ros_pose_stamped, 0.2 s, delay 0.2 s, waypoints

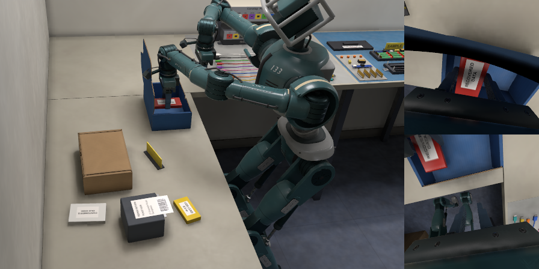R 298 -240 162, 0 0 -100, 1 -100 0, 26. L 454 -167 92, 0 1 -100, 0 -100 -1, 58. Base. Camera 766 1419 1105, -23 -78 -58, -97 23 8
right_pose: {position: {x: 0.2984, y: -0.2400, z: 0.1619}, orientation: {x: 1.000, y: 0.004, z: 0.001, w: 0.000}}
right_gripper: {position: 0.0261}
left_pose: {position: {x: 0.4543, y: -0.1672, z: 0.0921}, orientation: {x: -1.000, y: 0.001, z: 0.001, w: 0.004}}
left_gripper: {position: 0.0576}
base: {forward: 0.0000, left: 0.0000, turn_left: 0.000}

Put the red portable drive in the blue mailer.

right_pose: {position: {x: 0.2989, y: -0.2398, z: 0.1615}, orientation: {x: 1.000, y: 0.004, z: 0.001, w: 0.000}}
left_pose: {position: {x: 0.4544, y: -0.1693, z: 0.0236}, orientation: {x: -1.000, y: -0.002, z: 0.001, w: 0.005}}
left_gripper: {position: 0.0535}
base: {forward: -0.0002, left: -0.0003, turn_left: 0.000}
